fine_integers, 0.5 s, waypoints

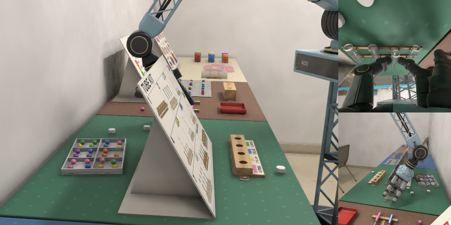R 606 -104 44, -49 13 -86, -38 -92 7, 14, tips 0 -19 176, 30 107 170, 0 18 178, -30 107 170. Base. Camera 1054 1055 402, -31 -91 -27, -95 32 1
60560,-10426,4385,-29364,6191,8150,1414,0,-1927,17570,3034,10728,17034,0,1817,17778,-3034,10727,17034,0,0,0

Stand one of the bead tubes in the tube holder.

58457,-10595,12200,-29928,-4108,7169,0,0,-1252,17349,3034,9845,17486,0,668,17357,-3034,9845,17486,18,0,0
